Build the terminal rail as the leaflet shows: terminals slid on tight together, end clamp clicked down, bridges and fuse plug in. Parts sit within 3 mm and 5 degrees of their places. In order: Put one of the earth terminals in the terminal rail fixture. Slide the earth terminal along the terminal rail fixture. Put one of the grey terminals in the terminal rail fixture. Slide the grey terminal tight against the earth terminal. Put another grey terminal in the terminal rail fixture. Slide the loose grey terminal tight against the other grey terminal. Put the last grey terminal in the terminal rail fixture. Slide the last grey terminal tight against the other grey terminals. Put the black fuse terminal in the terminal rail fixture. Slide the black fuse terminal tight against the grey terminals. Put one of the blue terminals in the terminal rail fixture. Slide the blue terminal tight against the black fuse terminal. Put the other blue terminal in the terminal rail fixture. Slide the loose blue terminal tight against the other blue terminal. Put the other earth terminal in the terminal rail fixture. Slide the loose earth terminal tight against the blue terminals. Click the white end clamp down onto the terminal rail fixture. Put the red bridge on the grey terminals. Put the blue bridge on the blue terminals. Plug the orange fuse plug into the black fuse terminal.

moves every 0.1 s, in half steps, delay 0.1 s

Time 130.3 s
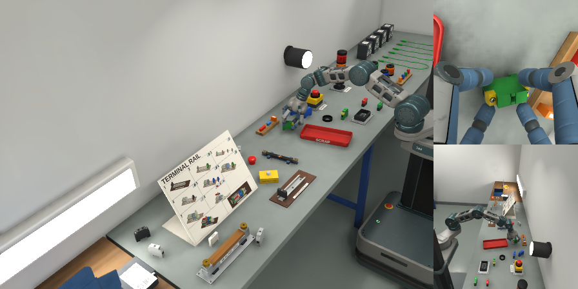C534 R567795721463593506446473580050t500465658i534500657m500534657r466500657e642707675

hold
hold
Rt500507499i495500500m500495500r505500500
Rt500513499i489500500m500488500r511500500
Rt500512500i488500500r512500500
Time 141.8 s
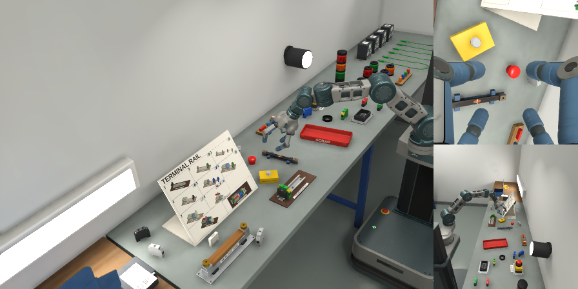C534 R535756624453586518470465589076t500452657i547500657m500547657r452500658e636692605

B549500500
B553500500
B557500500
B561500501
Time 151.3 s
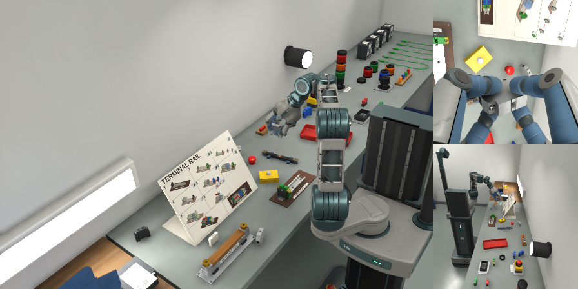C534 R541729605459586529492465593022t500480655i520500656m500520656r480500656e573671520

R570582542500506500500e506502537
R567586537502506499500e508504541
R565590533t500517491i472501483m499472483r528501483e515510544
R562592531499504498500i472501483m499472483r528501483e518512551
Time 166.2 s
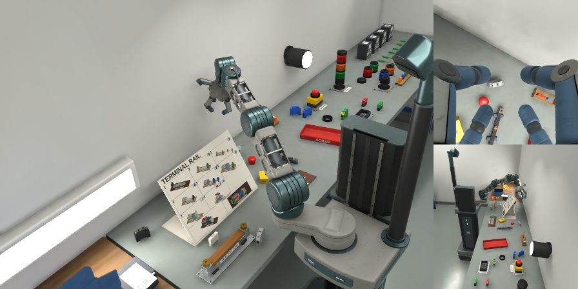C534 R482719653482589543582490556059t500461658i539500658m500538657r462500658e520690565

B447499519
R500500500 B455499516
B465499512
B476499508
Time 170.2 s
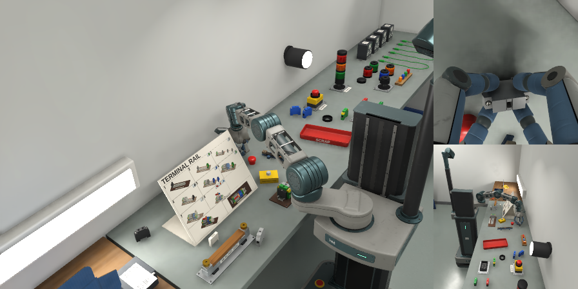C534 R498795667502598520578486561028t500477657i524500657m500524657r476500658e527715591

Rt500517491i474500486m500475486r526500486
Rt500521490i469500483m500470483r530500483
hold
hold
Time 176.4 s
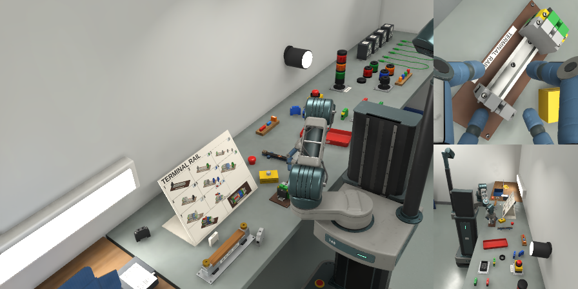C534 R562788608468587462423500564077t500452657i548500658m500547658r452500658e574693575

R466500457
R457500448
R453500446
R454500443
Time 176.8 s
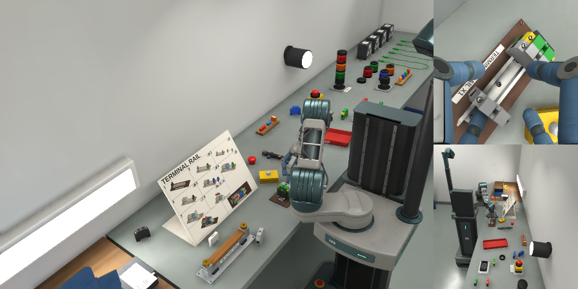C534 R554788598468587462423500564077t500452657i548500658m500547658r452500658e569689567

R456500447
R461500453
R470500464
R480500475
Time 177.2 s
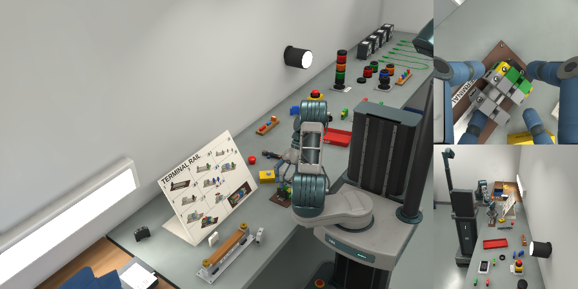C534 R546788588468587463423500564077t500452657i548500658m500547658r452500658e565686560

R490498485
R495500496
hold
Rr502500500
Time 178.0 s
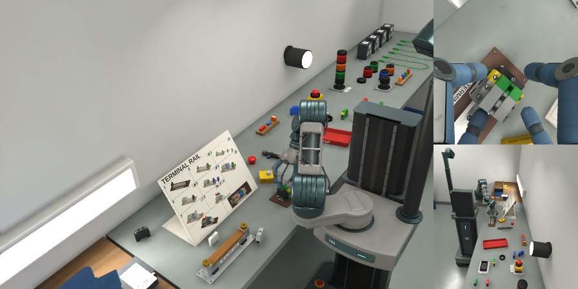C534 R546783589468587462423500564067t500457657i543500658m500542658r452500658e565684558

R483414511506482499500t500505499i492500498m500491498r510500498
R455418488511470499500t500502500i497500500m500498500r505500500
R436428461516462500500r505500500
R429440438521458505500t500501500i499500500m500499500r501500500
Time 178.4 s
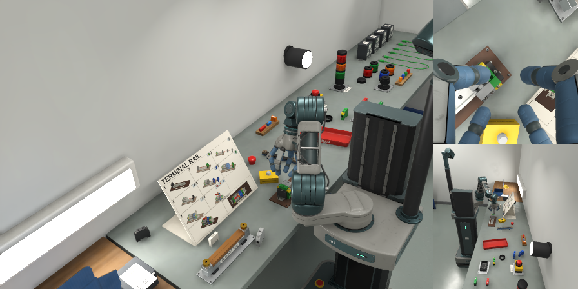C534 R538766587477590464412496547059t500460657i539500657m500538657r457500657e559677549

R432448423523456508500t500500501i501500500m500501500r503500500
R441454414524458512500m500501500
R449460409524458515500
R459468402521458514500
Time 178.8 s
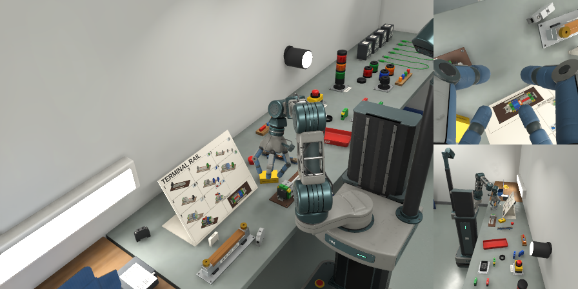C534 R524755567479595476402481511060t500460658i539500657m500539657r460500657e557671525

R468474397519458510500t500500499
R478480394514458506500
R484490393512460501500
R493506402507464492500
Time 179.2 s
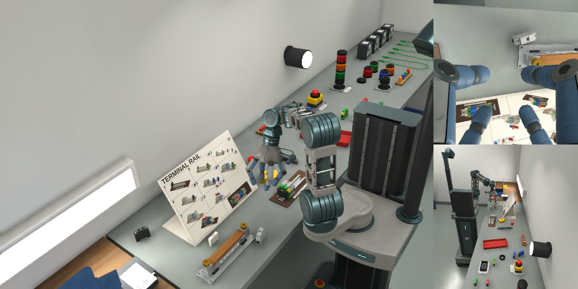C534 R520752547482596480404478483060t500460657i539500657m500539657r460500657e562668502

R499522412504468486500
R500540432503476489500
R501550454503486496500
R501534477
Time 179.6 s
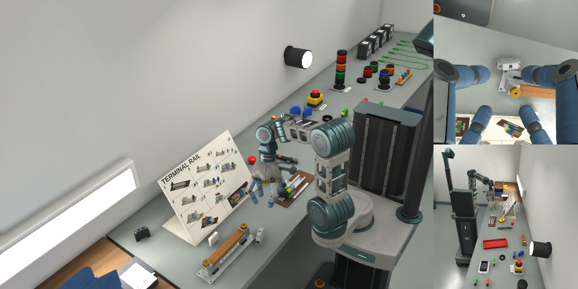C534 R520760532492598480407485466060t500460657i539500657m500539657r460500657e567668494

R501512493
hold
hold
R490526498t500504500i496500500m500496500r504500500
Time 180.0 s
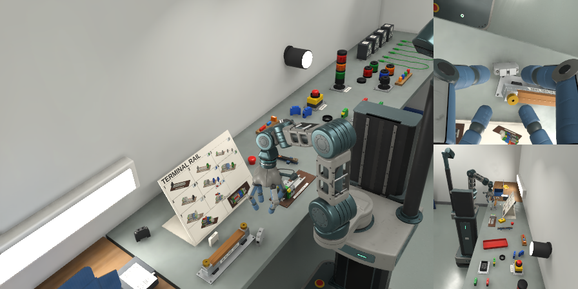C534 R520761531492598481407485465060t500460657i539500657m500539657r460500657e567668494

R479556495
R476574493t500504500i496500500m500496500r504500500
R477578492i496500499m500495499r505500499
R484576491t500509497i485500495m500485495r515500495
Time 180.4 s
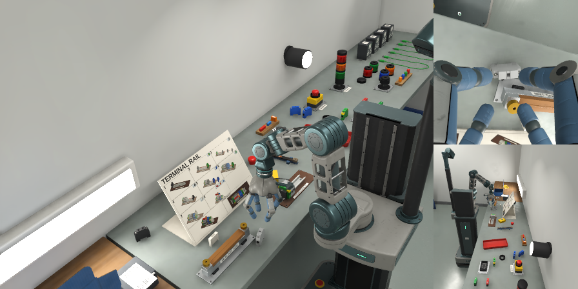C534 R515775530492598480407485466051t500465657i535500657m500535657r465500657e561670501

R489570488503500501500t500504499i493500498m500493498r507500498
R493560488t500511496i484500494m500484494r515500494
R496554488501500502500t500496502i508500503m500508503r492500503
R495546491e483518518
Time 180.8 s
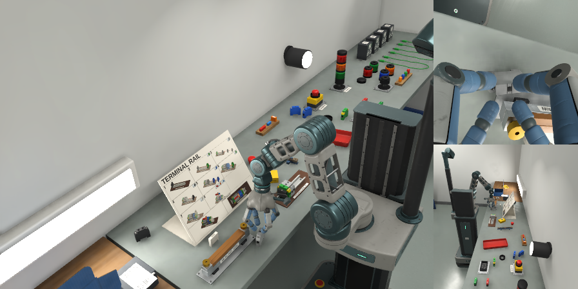C534 R514789527492598481407485465031t500473655i523500653m500522653r477500653e555673507

R496538493
R500520496t500497501
R500506500
R500500500
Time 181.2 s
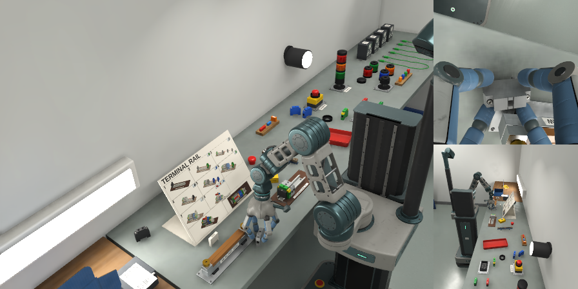C534 R513794526491598481407485465049t500466657i534500657m500534657r466500657e553675509

hold
Rt500506500i494500500m500494500r506500500
Rt500512500i488500500m500488500r512500500
Rt500512500i488500500r512500500
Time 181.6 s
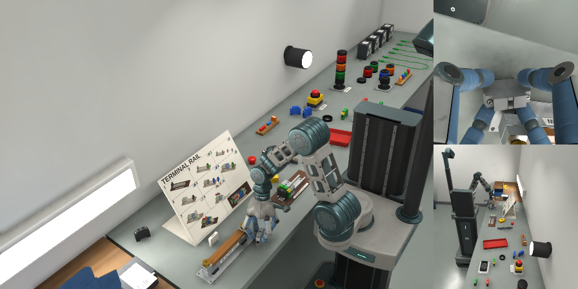C534 R513794526491598481407485465039t500471658i530500657m500529658r470500657e553675509

Rt500503499i495500498m500495498r505500498
Rt500510495i485500493m500484493r515500493
Rt500517491i475500486m500474486r525500486
Rt500521490i470500483m500469483r530500483
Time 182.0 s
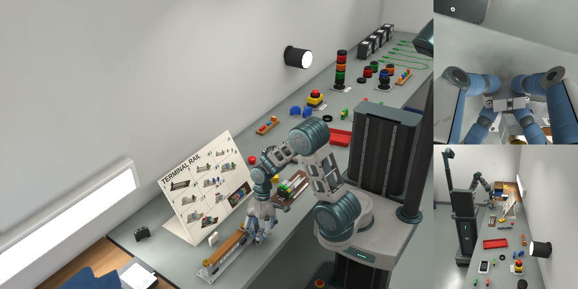C534 R513794526491598481407485465022t500480655i521500655m500520656r480500655e553675509

Rm500472483
Rt500518491m500472483
Rr527500484
hold
R500494500
R500472500
R497444504
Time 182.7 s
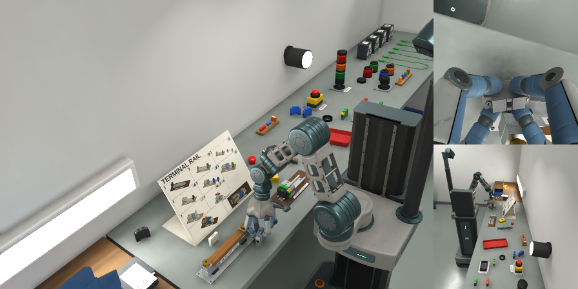C534 R513792526491598481407485465021t500480655i520500655m500520656r480500655e554674508

R492420518500502500500
R488408536500506500500
R483406554500512500500
R481410567500518500500
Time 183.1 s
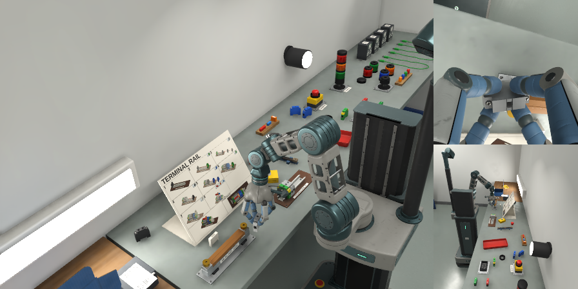C534 R511774533490598482406485470021t500480655i520500655m500520656r480500655e560670503

R481414576499524507500
R481418580501530515500
R488420584504534520500
R489422585504534520500
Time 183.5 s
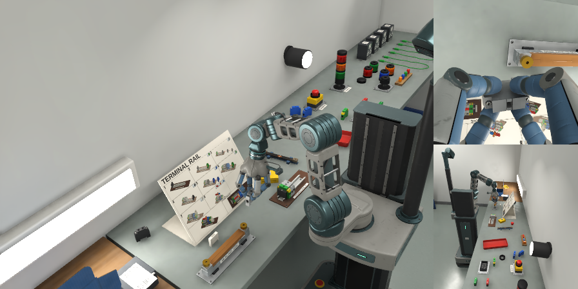C534 R507756550478597487403477489021t500480655i520500655m500520656r480500655e560669505

R491426589505534518500
R494430591504536516500
R500434593502536512500
R503438596501534511500
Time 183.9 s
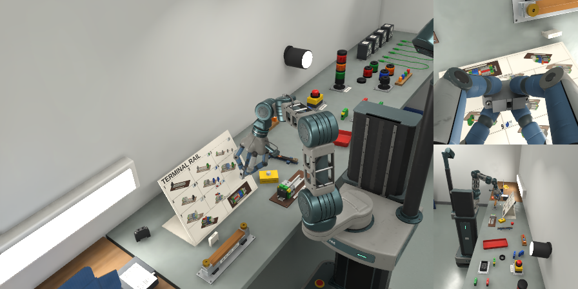C534 R506740569465594497407466513021t500480655i520500655m500520656r480500655e558669511

R508444600503534510500
R513450602503534510500
R523456603502534508500
R530464604500536504500
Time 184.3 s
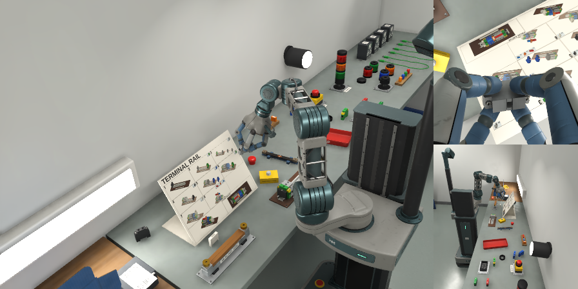C534 R509729591461592508415460535021t500480655i520500655m500520656r480500655e556669523

R539474604499536503500
R549486601499534503500
R561502594499534503500
R570516585496534502500
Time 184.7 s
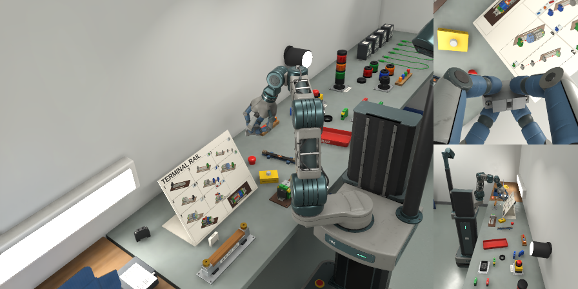C534 R521727615463591518430460559021t500480655i520500655m500520656r480500655e556671537

R577530572496536500500
R581544563495536498500
R584556548492536498500
R586564538491536496500
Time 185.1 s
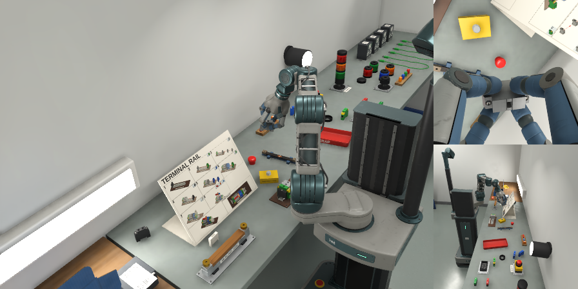C534 R536735626468592521445464575021t500480655i520500655m500520656r480500655e559673545

R585572527488534495500
R581578516488534495500
R581582507486536494500
R577586500483536493500e517524523
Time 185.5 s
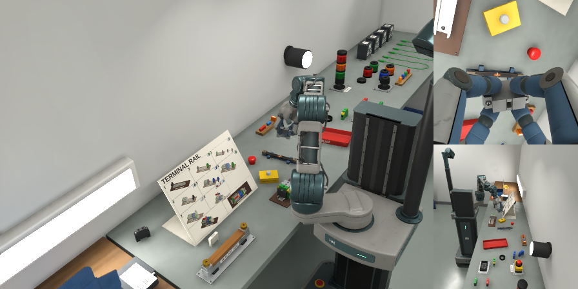C534 R554751631476595520465473590021t500480655i520500655m500520656r480500655e563675550

R573588493480534492500
R568592487483530493500
R562594481488524495500
R554596474496520497500
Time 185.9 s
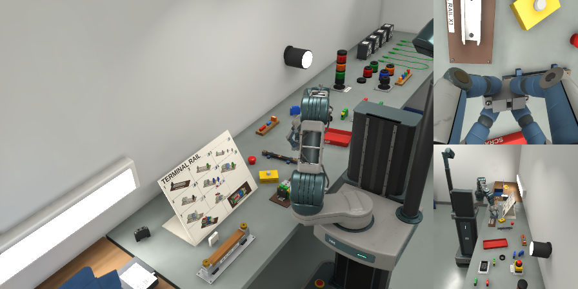C534 R569771629483598512486485598021t500480655i520500655m500520656r480500655e567681556

R538592466501514497500
R519582463501508497500
R499562469t500517491m501471482r526500485
R490542476
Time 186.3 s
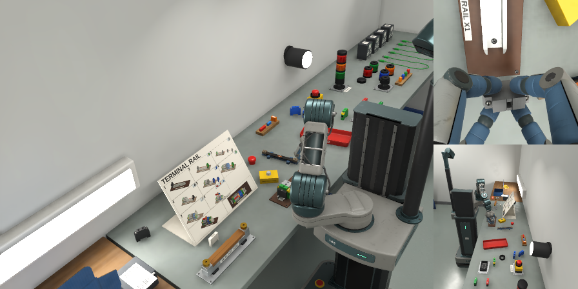C534 R574788622484598514493485599021t500480655i520500655m500520656r480500655e570684556

R491520487
hold
R499500498
hold
hold
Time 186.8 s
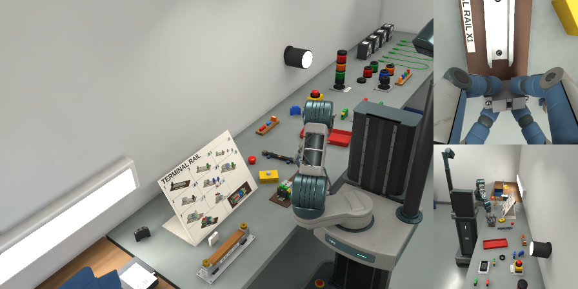C534 R573791620485598514492485599021t500480655i520500655m500520656r480500655e569684556

hold
R496500493
R492500486
R489500483
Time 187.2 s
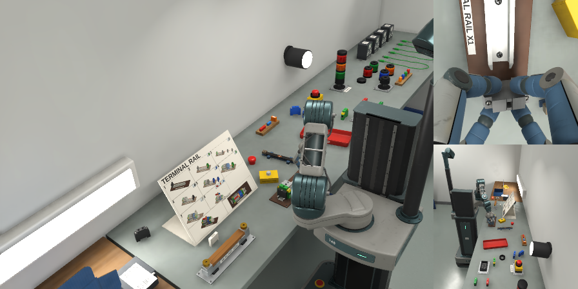C534 R572791619485598514492485599021t500480655i520500655m500520656r480500655e569684554

R487500484
R483500482
R482500480e491488491
R482500478e490486490
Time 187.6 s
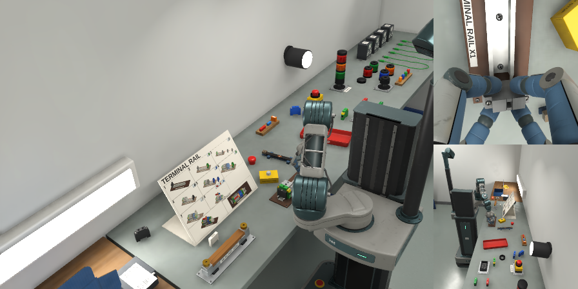C534 R568791615485598514493485599021t500480655i520500655m500520656r480500655e567682552

R482500478
R487500484
hold
hold
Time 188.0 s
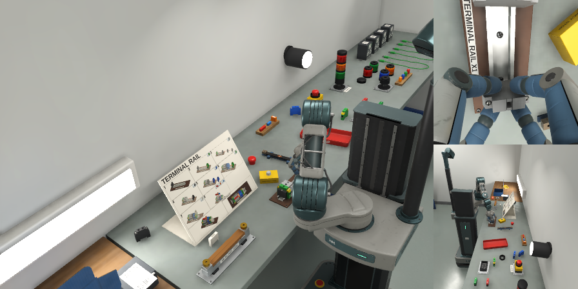C534 R566791612485598514492485599021t500480655i520500655m500520656r480500655e566680550

hold
R499500498t500513494i479500489m501477488r520500490
R498500496t500504498i493500497m500492496r507500497
Rt500499500i501500500m500501500r499500500
R498502496t500497500i503500500m500503500r497500500
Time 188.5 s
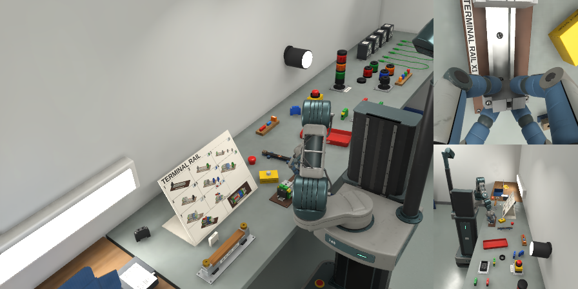C534 R566791612485598514492485599023t500479656i521500656m500521656r479500656e566680549

R498502496t500495500i505500500m500505500r495500500
R496500497498496501500t500481501i519500501m500519501r481500501
R497496499490476507500t500471501i529500501m500529500r471500501
R497494499482454517500t500480501i521500501m500522501r479500501
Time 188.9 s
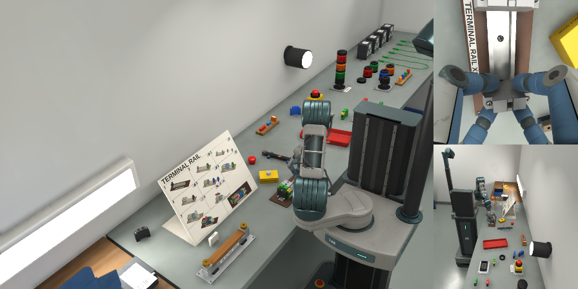C534 R565791611483598512489486598046t500467657i532500657m500532657r468500657e567681551

R498494501479444520500t500492500i510500500m500511500r490500500
R497494499477442521500m500502500
R496494497477442521500
R497494499476444519500
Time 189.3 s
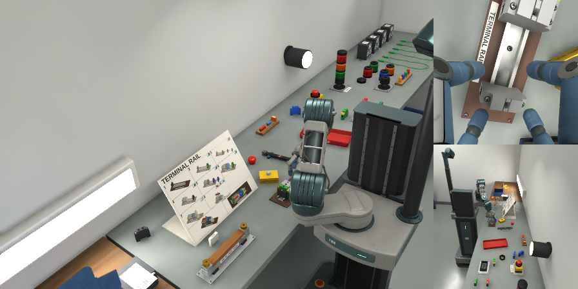C534 R564789610470595487452497588077t500452657i548500657m500548657r452500657e572687565

R494494497480448518500
R491496491483454516500
R482498480490472510500
R471500468
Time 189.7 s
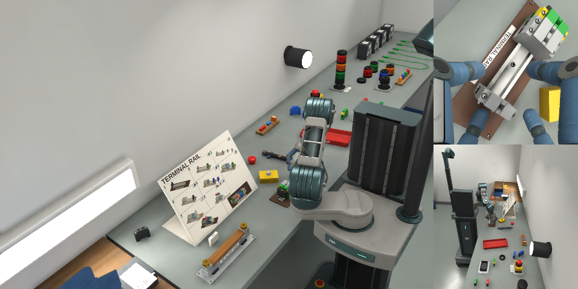C534 R562788607469587462423500564077t500453657i548500657m500548657r452500657e573692575

R458498452
R454500443
R454500443
R456500447
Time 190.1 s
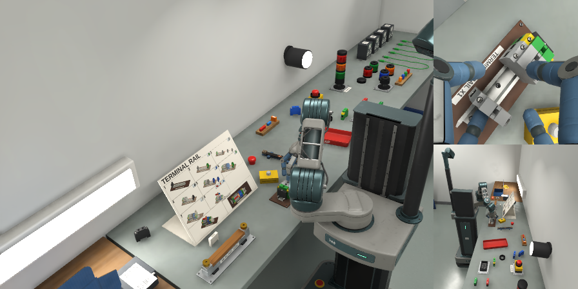C534 R554788598468587462423500564077t500453657i548500657m500548657r452500657e568688566

R467500459
R476500472
R487498484498500501500
hold
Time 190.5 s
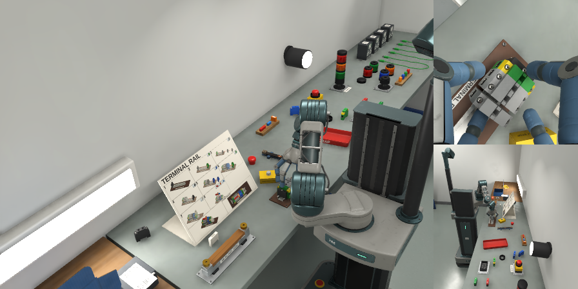C534 R548788590468587462423500564077t500453657i548500657m500548657r452500657e566686561

hold
Rr502500500
R501496502
R507476510
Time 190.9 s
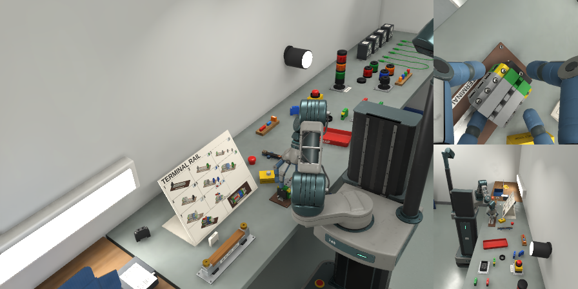C534 R547788590468587462423500564077t500453657i548500657m500548657r451500657e566686561

R511454517r503500500
R498436513505498502500r501500500
R475430500511496503500
R440448477515492503500
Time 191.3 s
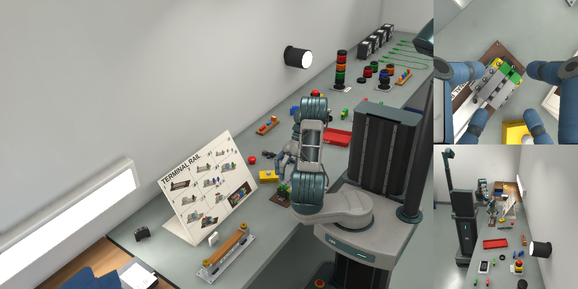C534 R546775592468588465422497563077t500453657i548500657m500548657r453500657e565680557

R417472458516492505500
R404490447519492506500
R405498444520492508500
R406500446520492508500
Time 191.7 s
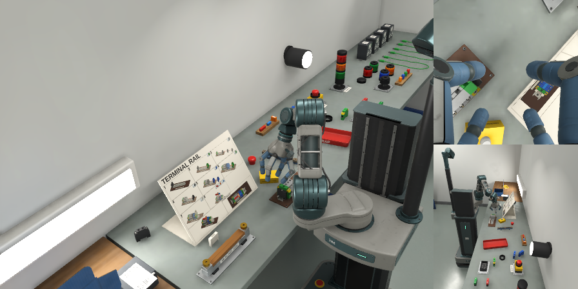C534 R527772582467591475419486557076t500453657i548500657m500548657r453500657e558675541

R406502446520492508500
R406502446520492508500
R407500445518492508500
R419496455517492507500
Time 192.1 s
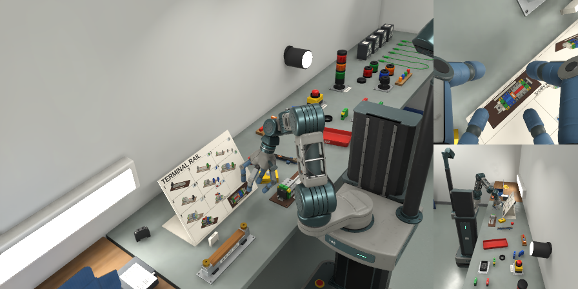C534 R507772571463592486417474549076t500453657i548500657m500548657r453500657e554673527

R438494465514494504500
R465494480
R487498493502500504500
R501500502501500502500
